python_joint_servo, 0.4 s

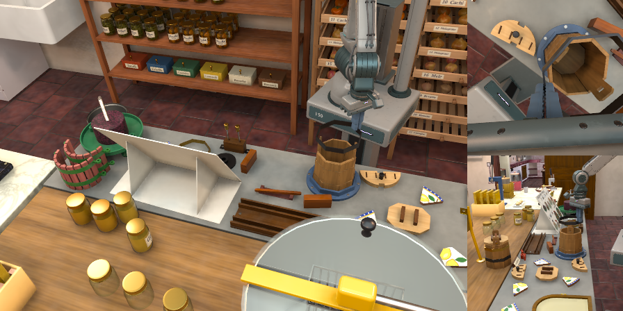R joints 39 1 69 128 -2 51 -31, 354 166 226, 0 0 -100, 89 -46 0, 2. Torso joints 571. Base. Camera 1406 584 1127, -54 -50 -68, -62 78 -8
arm.servo_j([0.681, 0.025, 1.208, 2.242, -0.033, 0.891, -0.544])
arm.gripper.move(0.002)
torso.move(0.571)
base.move(0.000, 0.000, 0.000)

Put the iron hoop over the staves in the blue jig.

arm.servo_j([0.706, 0.084, 1.275, 2.275, -0.151, 0.830, -0.431])
arm.gripper.move(0.000)
